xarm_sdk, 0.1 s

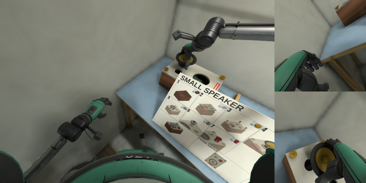R 557 -258 212, -5 0 -100, 98 -22 -5, 96, tips 2 13 125, 22 131 108, 4 129 111, -13 128 108, -30 123 86. L 370 166 37, 38 -15 -91, -84 35 -41, 46, tips 15 -17 124, 21 -77 125, 4 -77 125, -13 -77 121, -27 -79 109. Base. Head 0 50. Camera 108 -11 569, 59 1 -81, 0 -100 -1
right.set_servo_cartesian([557.3, -258.2, 211.8, -177.3, 0.4, 77.5])
right.set_gripper_position(850)
right.move_thumb(1.5, 13.2, 125.3)
right.move_index(22.3, 130.6, 107.9)
right.move_middle(3.8, 128.9, 111.0)
right.move_ring(-12.8, 128.5, 107.5)
right.move_little(-29.8, 122.6, 86.4)
left.set_servo_cartesian([369.6, 165.8, 37.1, -155.6, 0.5, -112.1])
left.set_gripper_position(403)
left.move_thumb(15.2, -16.8, 124.2)
left.move_index(21.1, -77.3, 124.9)
left.move_middle(3.9, -77.2, 125.5)
left.move_ring(-12.6, -77.2, 121.5)
left.move_little(-27.3, -79.3, 109.4)
base.move(0.0, 0.0, 0.0)
head.move(-0.1, 50.0)

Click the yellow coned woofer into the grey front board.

right.set_servo_cartesian([540.3, -281.6, 212.0, -177.4, 0.8, 79.5])
right.set_gripper_position(766)
right.move_thumb(4.5, 39.3, 124.5)
right.move_index(20.3, 121.6, 113.5)
right.move_middle(3.7, 122.6, 113.6)
right.move_ring(-12.3, 124.1, 110.0)
right.move_little(-29.7, 123.1, 85.8)
left.set_servo_cartesian([369.3, 165.9, 37.1, -155.6, 0.5, -112.1])
left.set_gripper_position(406)
left.move_thumb(15.2, -16.6, 124.2)
left.move_index(21.2, -78.0, 125.7)
left.move_middle(4.4, -77.6, 125.4)
left.move_ring(-12.6, -77.3, 121.4)
left.move_little(-27.8, -79.0, 109.0)
base.move(-0.1, 0.0, 0.0)
